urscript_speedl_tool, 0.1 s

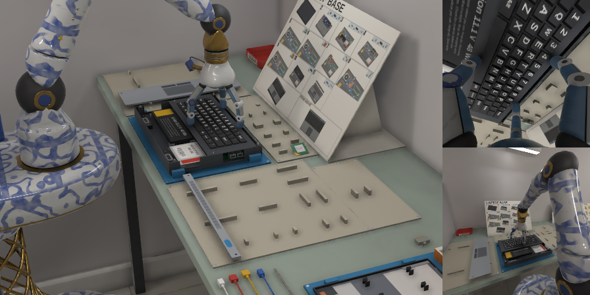R -33 790 1694, -1 100 0, 94 1 34, 126, tips 0 -71 146, 61 35 147, -61 35 147. Base. Camera 832, -1 46 89, 100 3 0

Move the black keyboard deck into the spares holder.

speedl(in_tool([0.000, 0.000, 0.000, 0.00, 0.00, 0.00]), a=5)
rq_move(43)
set_thumb([0.000, 0.076, -0.002])
set_index([-0.044, -0.021, 0.001])
set_middle([0.041, -0.020, 0.000])
set_base([0.000, 0.000, 0.00])
